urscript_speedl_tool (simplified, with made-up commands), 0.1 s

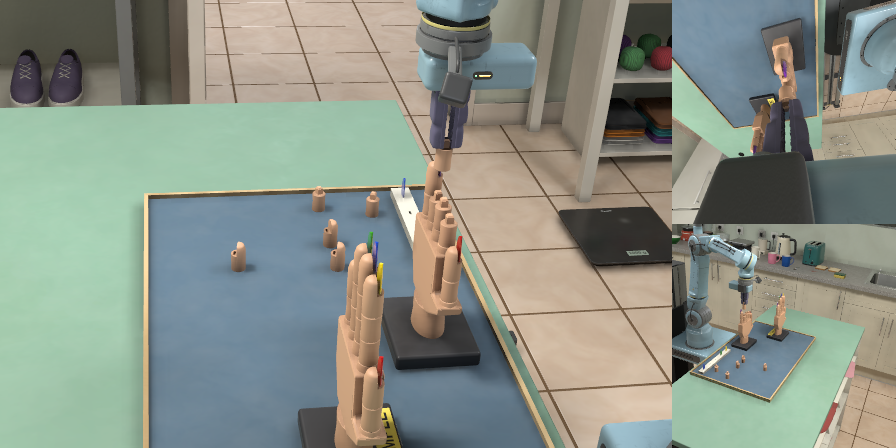R 125 440 923, 0 100 -1, 99 0 15, 6. Camera 688, 2 51 86, 100 -5 0

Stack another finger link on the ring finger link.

speedl(in_tool([0.001, 0.003, 0.016, 0.00, 0.00, 0.00]), a=5)
rq_move(255)
